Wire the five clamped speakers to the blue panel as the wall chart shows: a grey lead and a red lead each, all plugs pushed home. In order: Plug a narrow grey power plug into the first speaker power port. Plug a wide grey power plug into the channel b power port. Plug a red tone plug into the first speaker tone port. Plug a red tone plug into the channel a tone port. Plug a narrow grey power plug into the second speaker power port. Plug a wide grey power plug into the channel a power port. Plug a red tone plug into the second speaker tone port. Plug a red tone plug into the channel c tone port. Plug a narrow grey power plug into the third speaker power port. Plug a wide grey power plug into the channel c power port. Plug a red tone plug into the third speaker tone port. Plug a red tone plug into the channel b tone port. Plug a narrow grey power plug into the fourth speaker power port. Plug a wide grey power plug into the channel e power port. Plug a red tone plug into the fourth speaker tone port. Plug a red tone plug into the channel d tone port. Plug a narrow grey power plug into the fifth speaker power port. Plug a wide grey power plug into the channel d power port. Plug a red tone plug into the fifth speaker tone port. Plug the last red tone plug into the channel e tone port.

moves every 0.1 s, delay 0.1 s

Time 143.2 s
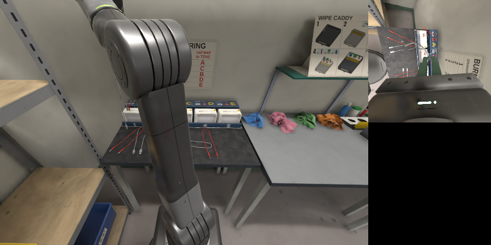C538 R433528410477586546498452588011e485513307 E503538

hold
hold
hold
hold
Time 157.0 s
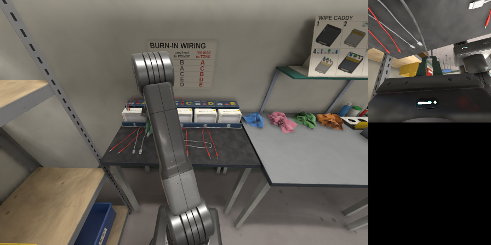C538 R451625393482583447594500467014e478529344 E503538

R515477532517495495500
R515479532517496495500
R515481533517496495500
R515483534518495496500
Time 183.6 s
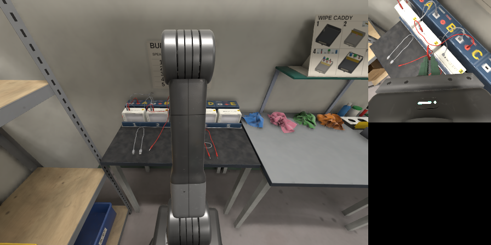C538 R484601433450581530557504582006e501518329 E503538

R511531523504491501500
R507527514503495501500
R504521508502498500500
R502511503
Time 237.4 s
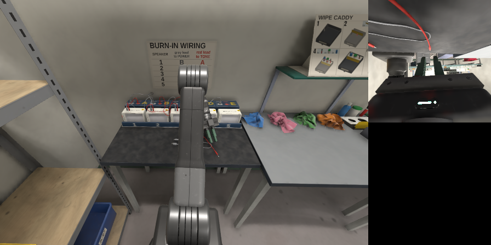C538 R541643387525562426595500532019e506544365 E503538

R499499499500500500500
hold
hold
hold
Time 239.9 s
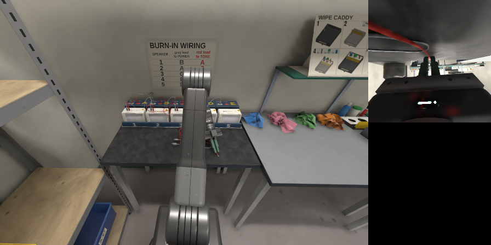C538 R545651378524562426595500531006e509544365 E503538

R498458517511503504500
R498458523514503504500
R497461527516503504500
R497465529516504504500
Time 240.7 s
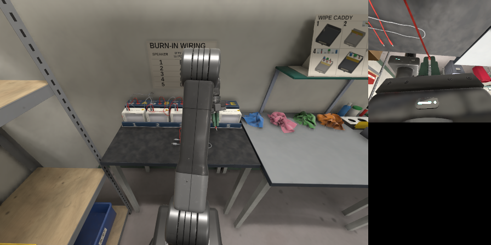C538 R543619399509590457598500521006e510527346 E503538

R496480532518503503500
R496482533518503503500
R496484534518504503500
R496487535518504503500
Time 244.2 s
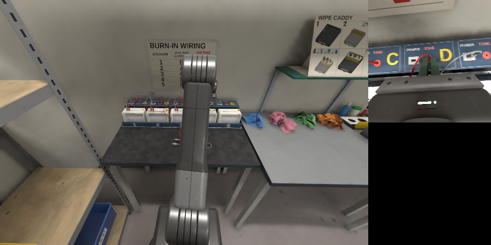C538 R536623468501578562600500498006e510533354 E503538

R499510499
R500510499
hold
hold
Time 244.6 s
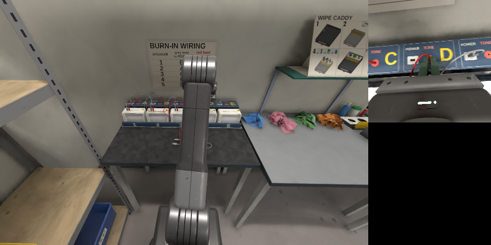C538 R536625468501578563600500498006e510534355 E503538

hold
hold
R499503499
R499501499499500500517
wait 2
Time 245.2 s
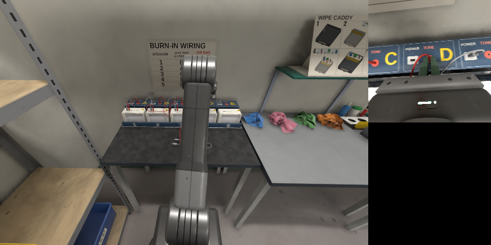C538 R536625468501578562600500498006e510534354 E503538

hold
hold
R500498499
R500496498
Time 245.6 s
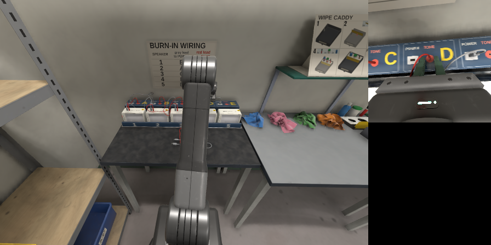C538 R536625468501579562600500498023e510534354 E503538

R500488491
R500477482498500500500
R499466473495500500500
R499460470492500500500
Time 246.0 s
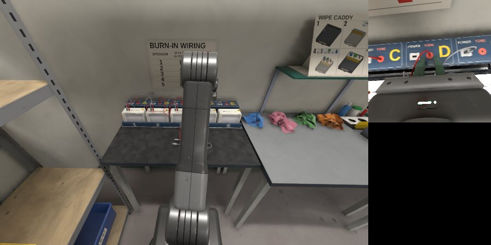C538 R536618463501580560600500498023e509531350 E503538

R499456470488501500500
R499457471483501500500
R497465475481502501500
R495474480481505501500
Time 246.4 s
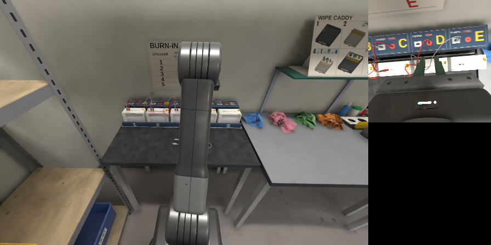C538 R536600450502590543600500497023e508524340 E503538

R492484483482509501500
R490491483484512502500
R488496483485514503500
R487499484486514503500
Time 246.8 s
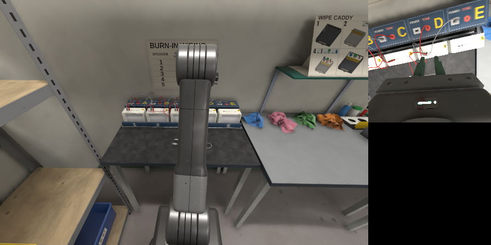C538 R532594443503598519598500482023e506525342 E503538

R487501484488515503500
R486502483488516504500
R486502483489516505500
R486505484489516505500
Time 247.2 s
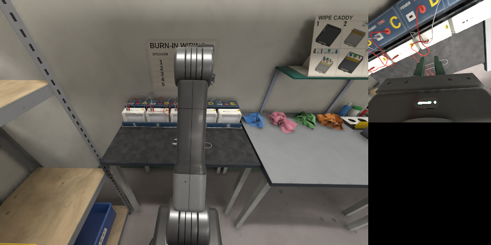C538 R526594436500600500592500460023e505527346 E503538

R485506483489516505500
R485506483490515506500
R486506482491516507500
R486508482492516508500
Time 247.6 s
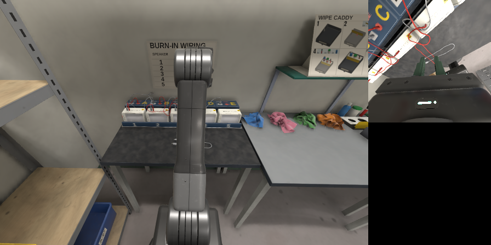C538 R520597429490598486579500439023e505528347 E503538

R485509482492516508500
R484510482492516508500
R484512481493516509500
R485513481494516509500
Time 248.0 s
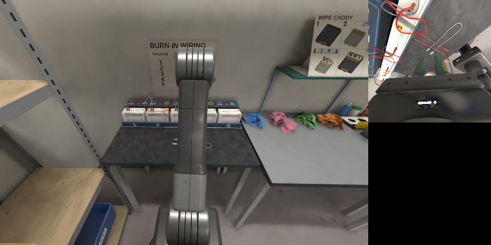C538 R513602421473594479562500421023e506527346 E503538

R486514482494517510500
R485516482495516510500
R486519483495516510500
R487521483496516511500
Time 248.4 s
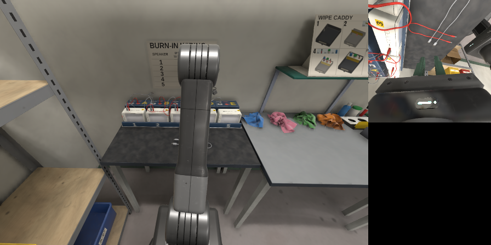C538 R506609414455587480540500408023e508525342 E503538

R488524485497516511500
R489528485497516511500
R490533486498516512500
R491537488499515512500
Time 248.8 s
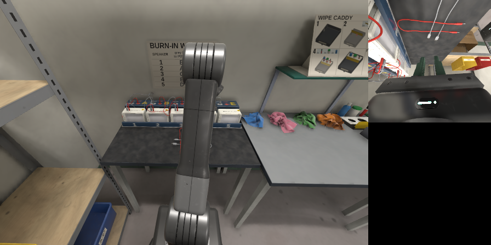C538 R501621407436576489517500401023e511524340 E503538

R493539491499514511500
R496540494500513510500
R498536495500510508500
R499528497500507506500
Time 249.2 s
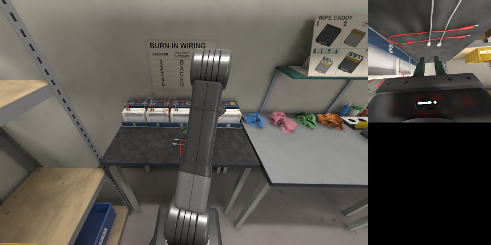C538 R498638404424565503496500400023e516528345 E503538

R499515499
R500504499
hold
hold
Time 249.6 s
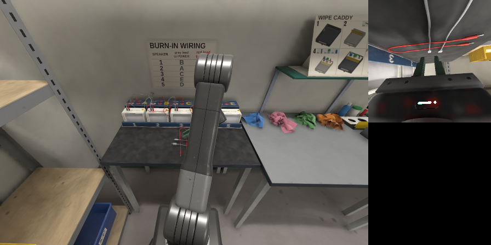C538 R498644404422562506491500400023e520532350 E503538

hold
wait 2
R488505500501502500500
R477511501501504500500
R476514501500504500500
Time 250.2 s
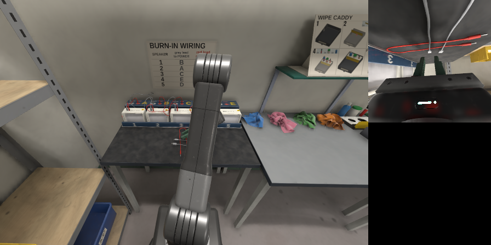C538 R495646404422562508490500401023e519532350 E503538

R480514501500503500500
R487512500500502500500
R493509500
R497505500
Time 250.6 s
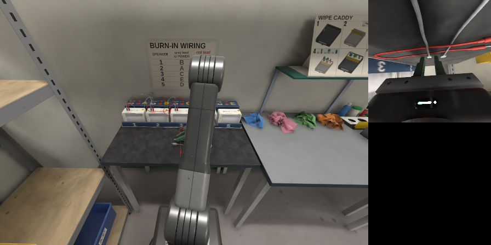C538 R487652405422562511486500401023e515534353 E503538

R499502499
R500500499501501500477
hold
R500500499500500500500
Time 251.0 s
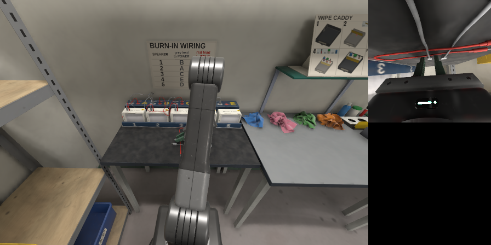C538 R487653405422562512485501401023e515535354 E503538

hold
hold
hold
hold
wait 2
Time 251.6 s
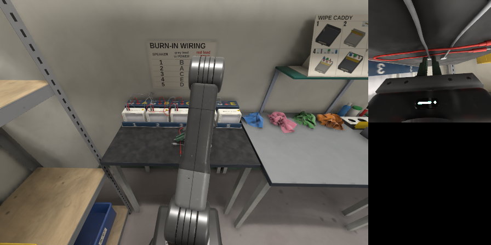C538 R487653405422561512485500401011e515535354 E503538

R502486499501501497500
R505471499501502494500
R509459496501501492500
R512454496502501490500
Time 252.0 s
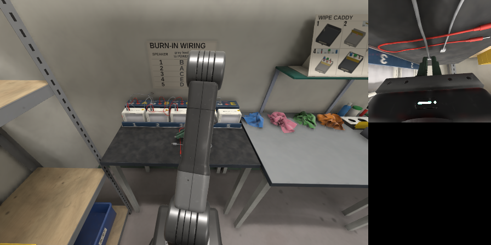C538 R489644405426566514483502401011e514530348 E503538

R514451496502501489500
R515451495501500488500
R517451495501499488500
R518451495502499488500
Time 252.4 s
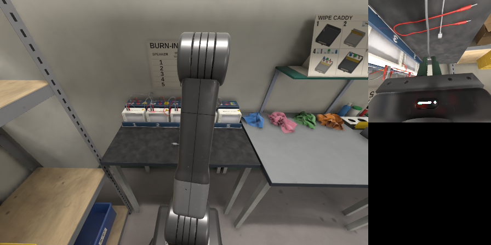C538 R495623403438577516484507402011e509518328 E503538

R518451495503498487500
R518451495503498487500
R517451495503498487500
R517451496503498487500
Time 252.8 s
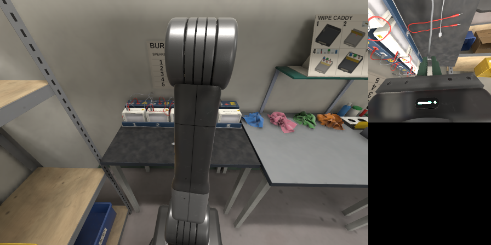C538 R504601401454587518488514402011e505512311 E503538

R518451496503497487500
R518451495503497487500
R516451495504497487500
R515450496505496487500
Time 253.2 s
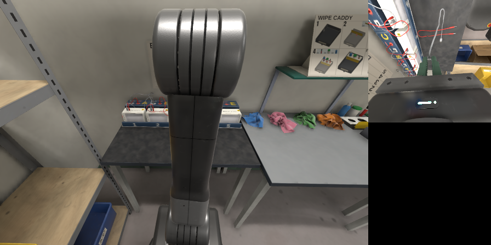C538 R511580399471593521495520402011e503510300 E503538

R515449496505496487500
R515449496505497487500
R513449496505497488500
R511449497505496488500
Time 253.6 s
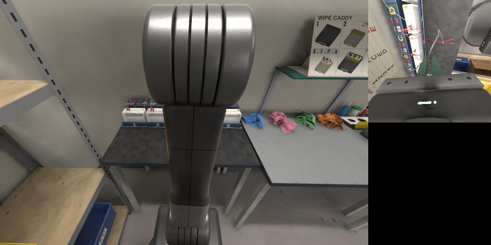C538 R518557397489596527505528404011e502510293 E503538

R509449497506496488500
R507450498506496489500
R505455498506496490500
R503464499505497492500
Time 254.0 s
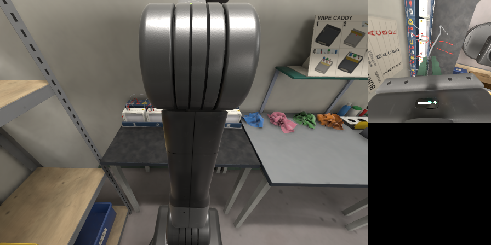C538 R522535396503594535517534407011e502509290 E503538

R501480499
R500494500
hold
hold
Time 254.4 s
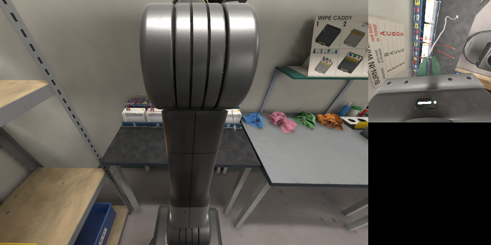C538 R522527396507592538520536409011e501509291 E503538

hold
hold
hold
R500501500
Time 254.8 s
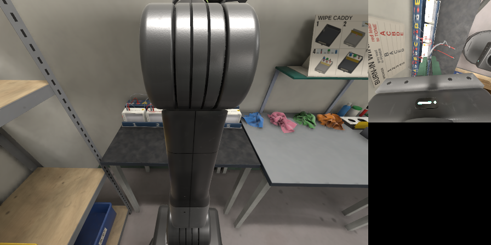C538 R522528396507592538520536409011e501509291 E503538

hold
hold
hold
hold
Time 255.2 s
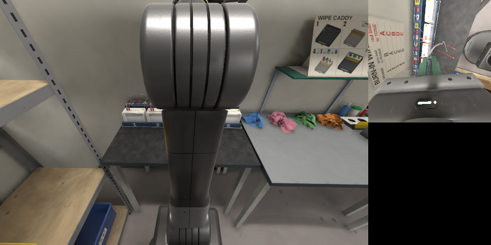C538 R522528396507592538520536409011e501509291 E503538

hold
hold
hold
hold
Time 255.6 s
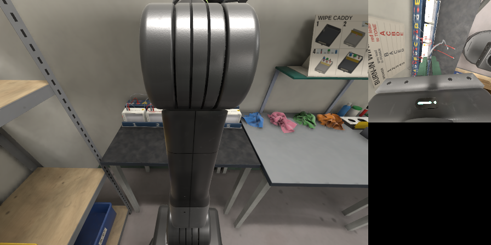C538 R522528396507592538520536409011e501509291 E503538

hold
hold
hold
hold
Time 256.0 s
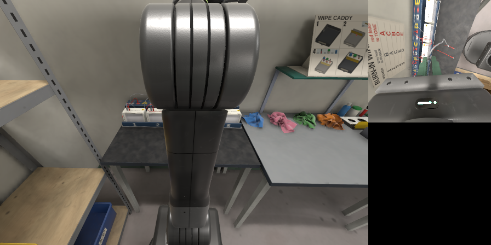C538 R522528396507592538520536409011e501509291 E503538

hold
hold
hold
hold
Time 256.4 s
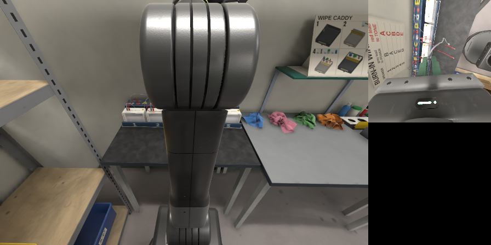C538 R522528396507592538520536409011e501509291 E503538

hold
hold
hold
hold
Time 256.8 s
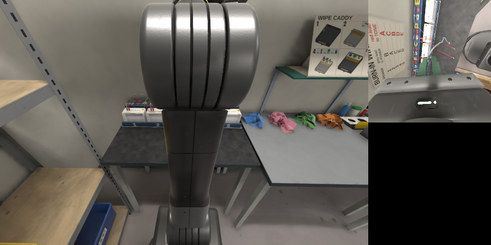C538 R522528396507592538520536409011e501509291 E503538

hold
hold
hold
hold
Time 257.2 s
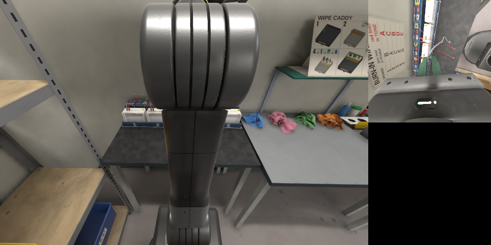C538 R522528396507592538520536409011e501509291 E503538

hold
R498498494500495498500
R497497488499490496500
R496499482499487494500
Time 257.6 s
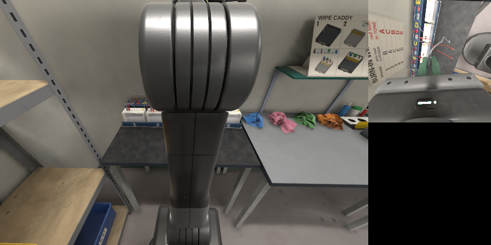C538 R522528395507592538526535410011e501509289 E503538

R496504481499485493500
R496516481498485493500
R497530483496486493500
R498541489495489493500
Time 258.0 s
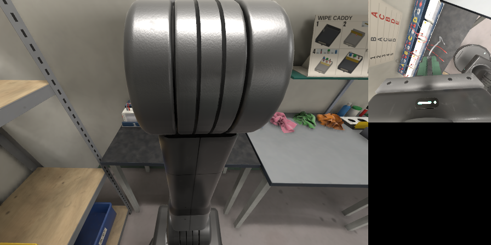C538 R520532387508592538548529417011e502510281 E503538

R501548497496492493500
R505550504497493494500
R509549510497492494500
R514546517498490493500
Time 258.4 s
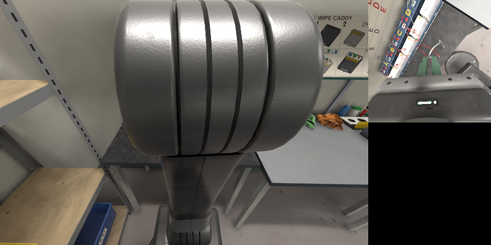C538 R521553387513593533561519423011e502510276 E503538

R519542523499489493500
R522537528501488494500
R524533531502486494500
R526531532503485494500
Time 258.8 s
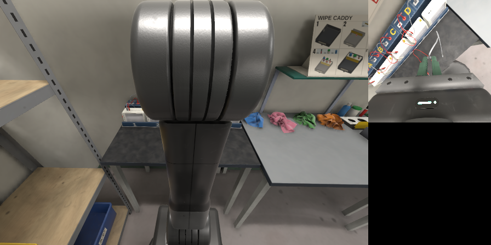C538 R530572397516592535575512435011e501509285 E503538

R527529534504485494500
R528527535504485494500
R527526535505484495500
R527526535505484496500
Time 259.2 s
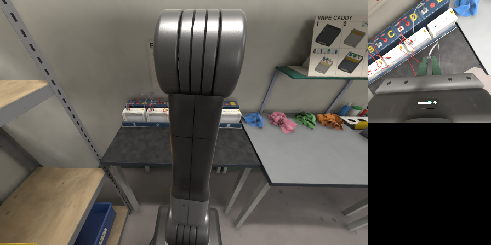C538 R542585412514589543589507455011e503510300 E503538

R528527534505485496500
R527527534506485496500
R526528533506486497500
R525530532506487497500
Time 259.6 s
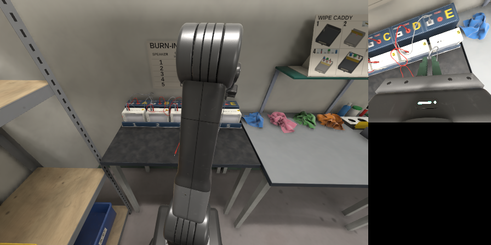C538 R554597427508585552597505478011e509514317 E503538

R523532531505487497500
R520532526504490497500
R516530519503493498500
R509526512503496499500
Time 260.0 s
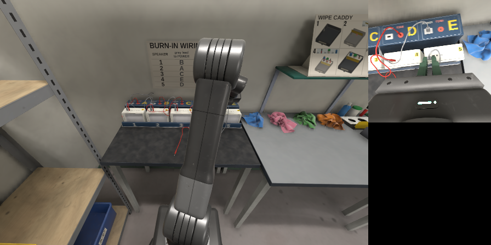C538 R563612439502582558600501495011e518521332 E503538

R505520507502498499500
R502511503
hold
hold
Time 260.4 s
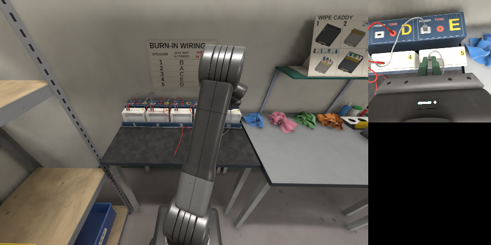C538 R566620442501581559600500498011e522525339 E503538

hold
R499499499
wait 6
R499498499
hold
hold
hold
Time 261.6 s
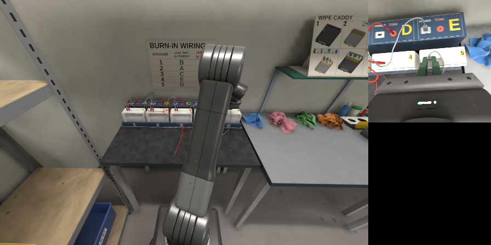C538 R565619442501581559600500498011e522525339 E503538

R499502498500500499500
R499504498500500498500
R500505499
R500505499
R500505499
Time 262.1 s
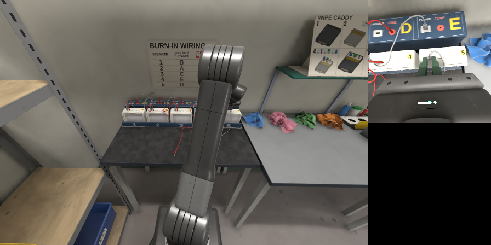C538 R565621442502581559600499498011e522525339 E503538

R499506499
R499508499
R499509499
R499508499499500500500
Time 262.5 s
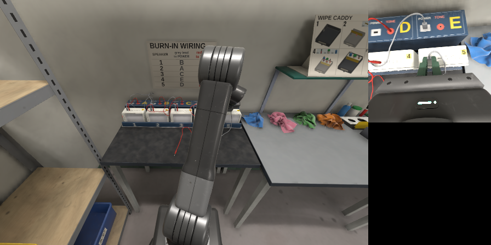C538 R566623442503580560600498498011e522526340 E503538

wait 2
R499503499
R499501499499500500515
R499501499499500500513
hold
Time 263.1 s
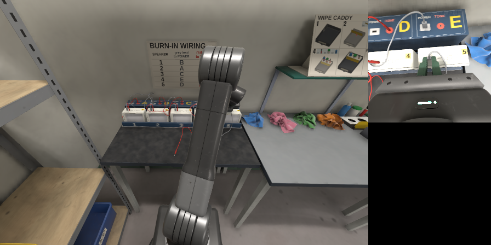C538 R566623442503580560600498498011e522526340 E503538

hold
hold
hold
R499496497
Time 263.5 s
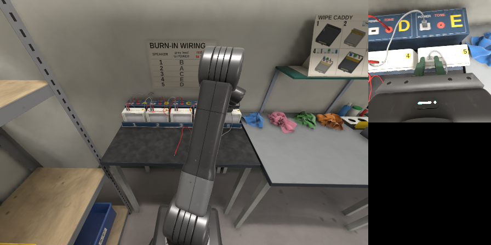C538 R565624442503580559600498498024e522526340 E503538

R498488490499500500500
R496478482498501500500
R491471473494503501500
R484470467490504501500
